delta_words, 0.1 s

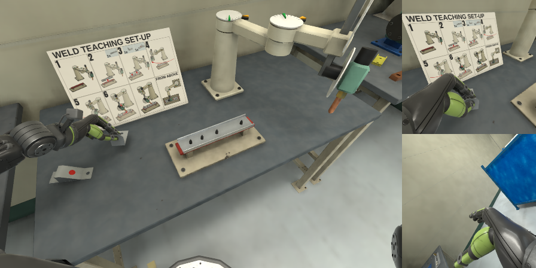R 516 136 195, 71 8 70, 70 -11 -71, 96, tips 15 -12 123, 21 106 124, 4 106 125, -13 107 122, -28 104 102. L -279 497 408, 55 82 15, 26 1 -97, 0, tips 15 -39 123, 24 -51 126, 5 -52 125, -10 -42 56, -22 -41 51. Base. Head 10 50. Camera 584, 0 77 64, 100 0 0

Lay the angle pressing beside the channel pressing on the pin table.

R right 0 tipaway 0 L right 33 up 2 away 5 cw 8 tipright 1t504477490i496514494m500511493r499500500l500500500 B500500500 E499500
